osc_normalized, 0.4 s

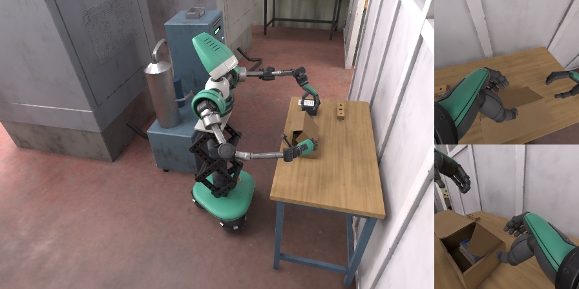R 608 -185 168, 2 78 -63, 85 32 42, 50, tips 15 15 125, 21 79 126, 4 79 125, -12 80 122, -28 82 109. L 596 19 297, -10 -53 -84, -99 -3 15, 56, tips 15 -11 124, 21 -82 125, 4 -82 125, -12 -83 121, -27 -85 109. Base. Camera 610 -1593 1302, -29 72 -63, 95 30 -9

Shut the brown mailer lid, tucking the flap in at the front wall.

[0.000, 0.000, 0.000, 0.000, 0.000, 0.000, -0.05, 0.000, 0.000, 0.000, 0.000, 0.000, 0.000, 0.000, 0.000, 0.000, 0.000, 0.000, 0.000, 0.000, 0.000, 0.000, -0.076, -0.004, -0.242, 0.001, -0.006, -0.017, -0.17, 0.000, 0.000, 0.000, 0.000, 0.000, 0.000, 0.000, 0.000, 0.000, 0.000, 0.000, 0.000, 0.000, 0.000, 0.000, 0.000, 0.000, 0.000]
